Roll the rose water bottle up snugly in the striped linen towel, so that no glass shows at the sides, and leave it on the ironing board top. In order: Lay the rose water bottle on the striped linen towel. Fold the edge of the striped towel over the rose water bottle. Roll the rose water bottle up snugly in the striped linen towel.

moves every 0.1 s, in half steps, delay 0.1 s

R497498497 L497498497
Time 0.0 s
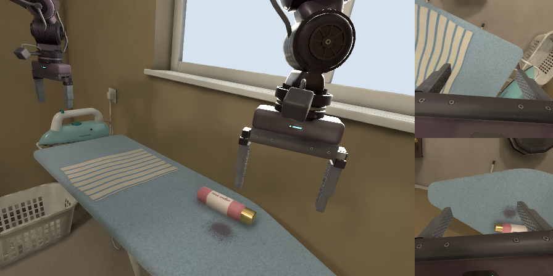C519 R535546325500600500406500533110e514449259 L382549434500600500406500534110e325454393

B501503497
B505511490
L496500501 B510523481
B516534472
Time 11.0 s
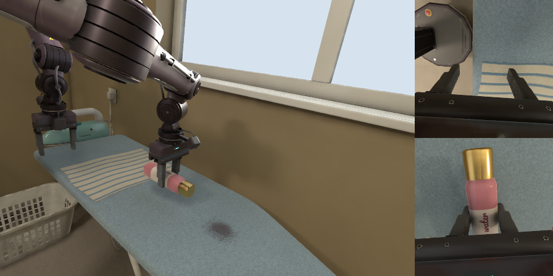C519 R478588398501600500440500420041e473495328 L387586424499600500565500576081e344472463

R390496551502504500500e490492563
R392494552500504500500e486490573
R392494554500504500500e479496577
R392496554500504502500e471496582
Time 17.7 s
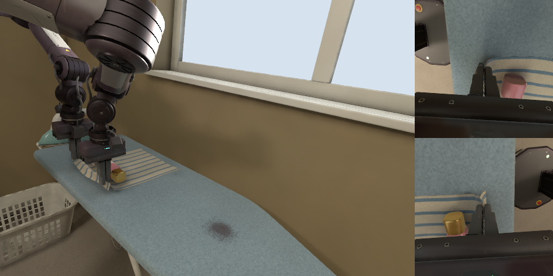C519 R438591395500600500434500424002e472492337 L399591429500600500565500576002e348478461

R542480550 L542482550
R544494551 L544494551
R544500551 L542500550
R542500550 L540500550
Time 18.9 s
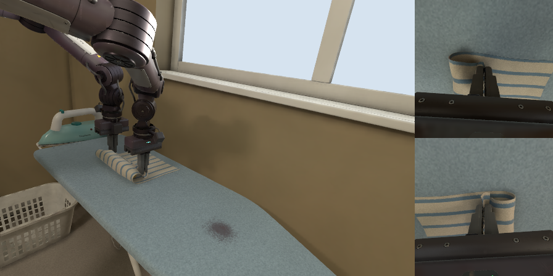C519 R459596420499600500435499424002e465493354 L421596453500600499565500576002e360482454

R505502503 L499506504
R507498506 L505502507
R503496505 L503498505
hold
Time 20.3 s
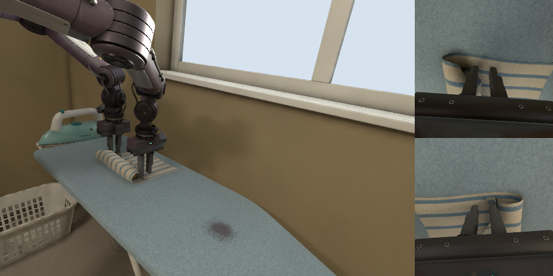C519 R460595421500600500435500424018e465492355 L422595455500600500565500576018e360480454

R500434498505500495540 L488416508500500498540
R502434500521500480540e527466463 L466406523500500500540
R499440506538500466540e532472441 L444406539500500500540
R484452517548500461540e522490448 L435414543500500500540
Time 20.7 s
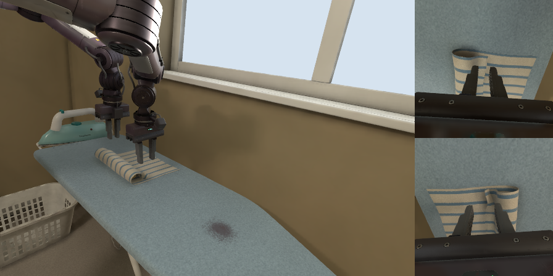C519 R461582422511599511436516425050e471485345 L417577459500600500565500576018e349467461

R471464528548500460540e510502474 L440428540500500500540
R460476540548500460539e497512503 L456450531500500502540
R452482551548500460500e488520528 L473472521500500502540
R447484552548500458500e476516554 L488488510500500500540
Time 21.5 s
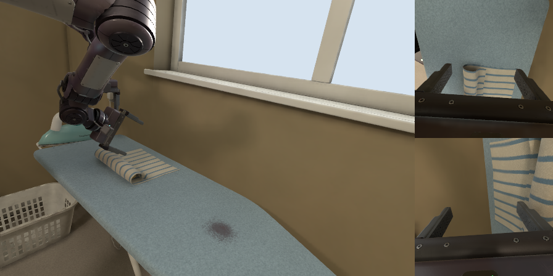C519 R444573438557550565467587463110e464487359 L405562468500600500565500576110e337460464

R484528500
R508528508
R527516527
R540516542500498500500
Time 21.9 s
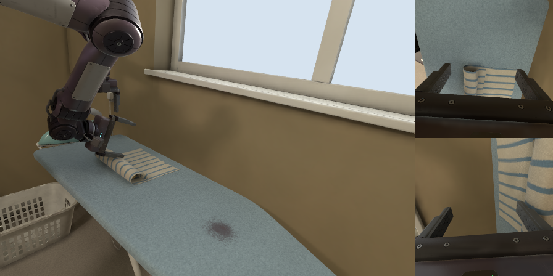C519 R442576443561537570475593472108e455488369 L405562468500600500565500576110e337460464

R549520554
R551522556
R551526556
R549524554
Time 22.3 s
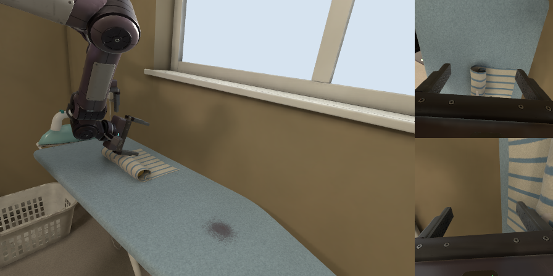C519 R452579455561537570476593472109e452488372 L405562468500600500565500576110e338460464

R546522551
R543522546500500500500
R538520539e481536504
R527500525e497524495
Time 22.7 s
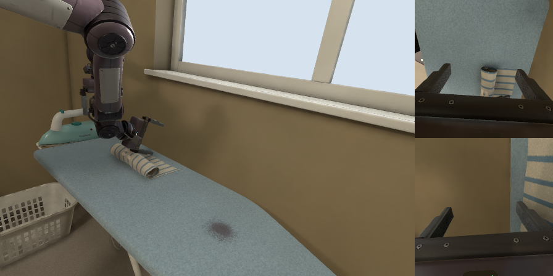C519 R463582467561539570475592471109e449493374 L405562468500600500565500576110e338460464

R513474507e510498492
R491458484
R469460462
R455466445
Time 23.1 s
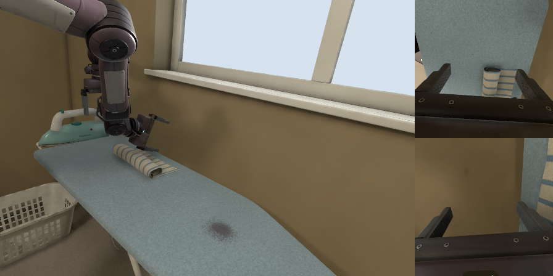C519 R463577467561538570475593472110e454489371 L405562468500600500565500576110e337460464

R452472440
R463482455
R477488472
R489494485
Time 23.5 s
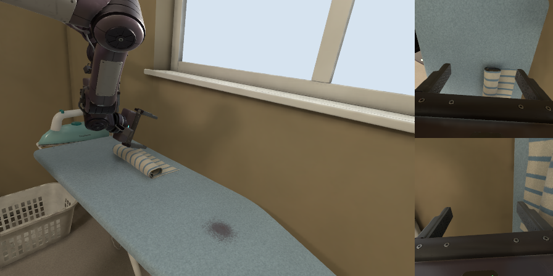C519 R454572457561538570475593472110e458486367 L405562468500600500565500576110e337460464

hold
hold
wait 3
L499498496
L501498494
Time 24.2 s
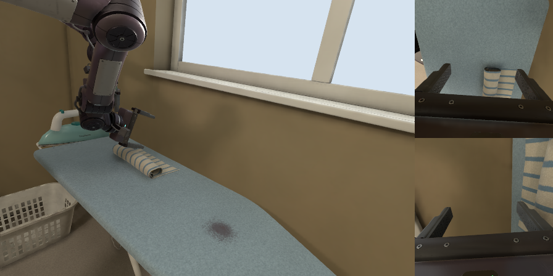C519 R453572456561537570475593472110e458486367 L405562468500600500565500576110e337460464

hold
hold
hold
R494508492
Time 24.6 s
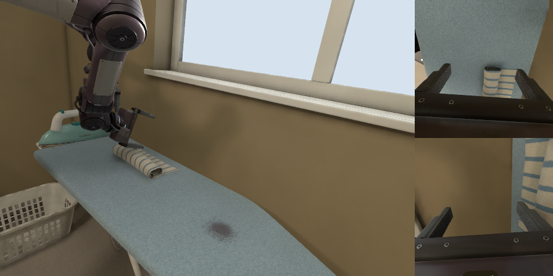C519 R453572456561537570475593472110e458486367 L405562467500600500565500576110e338460464

R490520488
R494524490
R502522500
R520516521 L498498498
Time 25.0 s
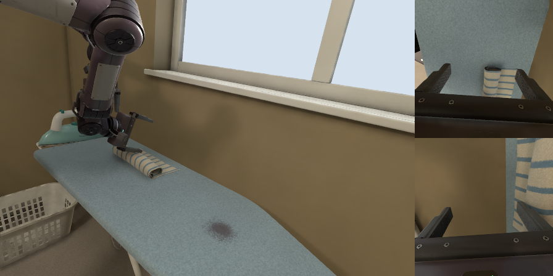C519 R452576455561537570475593472109e456488368 L405562467500600500565500576110e338460464

R536516539
R546520551e478516518
R551524556e470522522
R553528557e470532516
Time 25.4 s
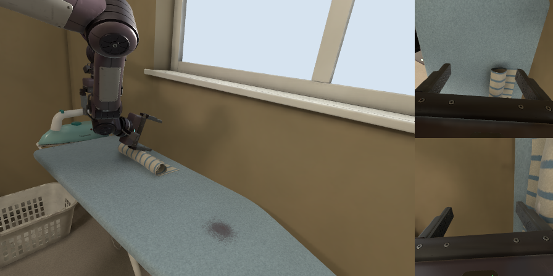C519 R461577465561537570475593472108e454490370 L405562467500600500565500576110e338460464

R549528554e469548511
R546522551e466556507
R545524547e455562508
R535524535e451558508
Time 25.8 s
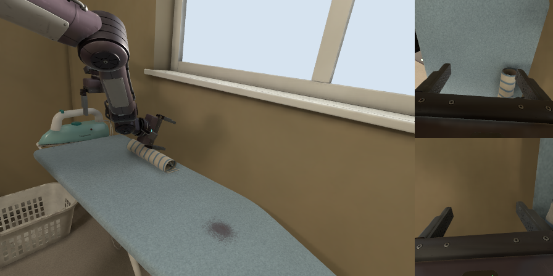C519 R473581480561539569474592471108e446500373 L405562467500600500565500576110e338460464

R522520519
R509512504
hold
hold
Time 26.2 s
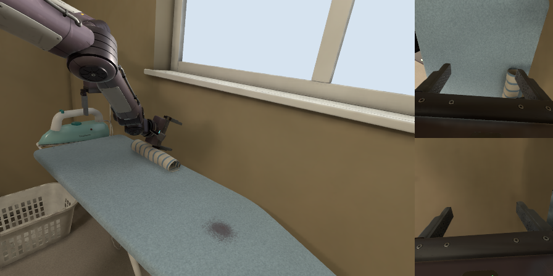C519 R477583483561539569474592471109e442504374 L405562468500600500565500576110e338460464

hold
R500506492
hold
R501494494
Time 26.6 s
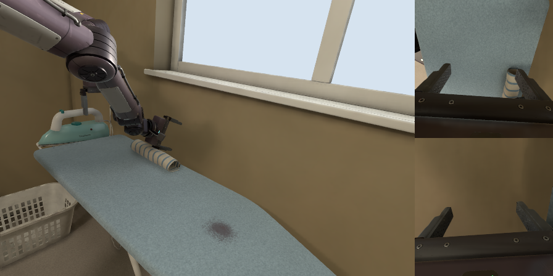C519 R477583483561539570474592471109e442504374 L405562467500600500565500576110e338460464

R501476494
R500450492
R491432484
R468432460
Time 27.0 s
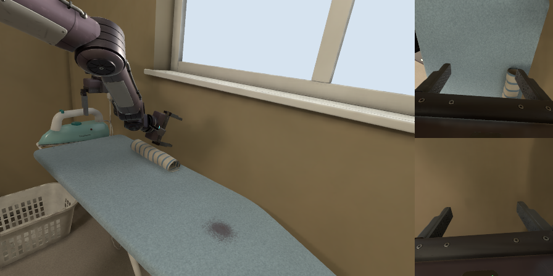C519 R476574482561538570475593472110e449497372 L405562468500600500565500576110e338460464

R445440432
R432440419e550454462
R429440414e541458462
R434444420
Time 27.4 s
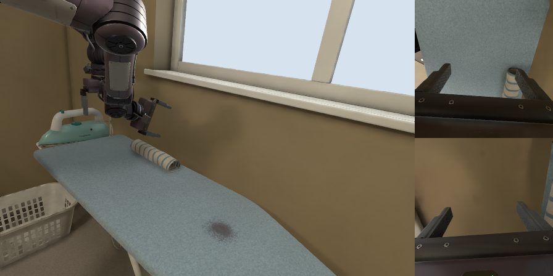C519 R462561466561538570475593472110e462486362 L405562467500600500565500576110e337460464

R442452432
R458468452
R476480470
R489490487
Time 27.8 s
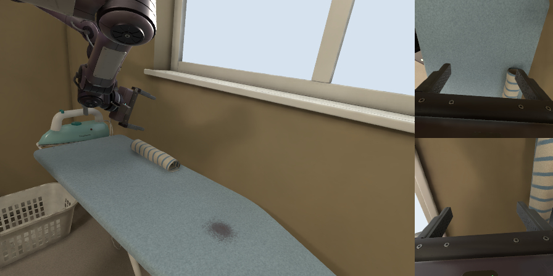C519 R453553454561538570475593472110e466483356 L405562467500600500565500576110e338460464

hold
R498500498
hold
hold
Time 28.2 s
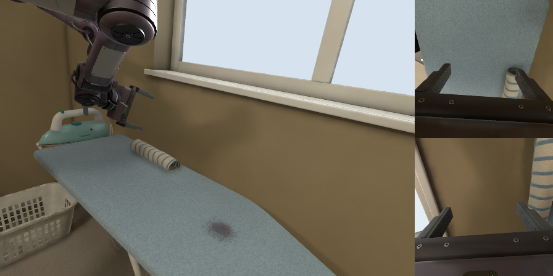C519 R452553454561537570475593472110e466483356 L405562467500600500565500576110e338460464

hold
hold
hold
hold
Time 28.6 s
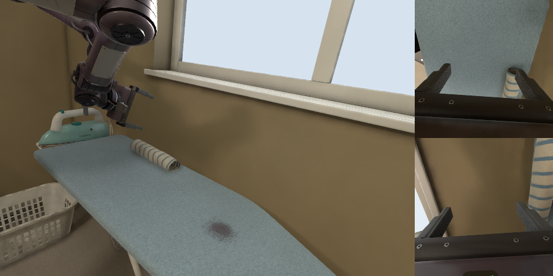C519 R452553454561537570475593472110e466483356 L405562467500600500565500576110e338460464

hold
hold
hold
hold
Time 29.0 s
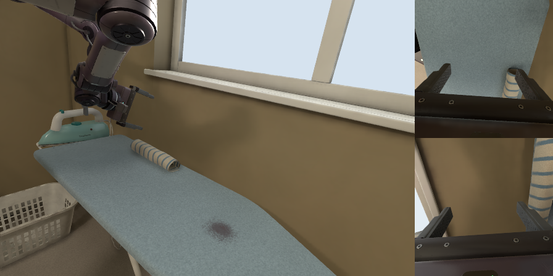C519 R452553454561537570475593472110e466483356 L405562467500600500565500576110e338460464

done
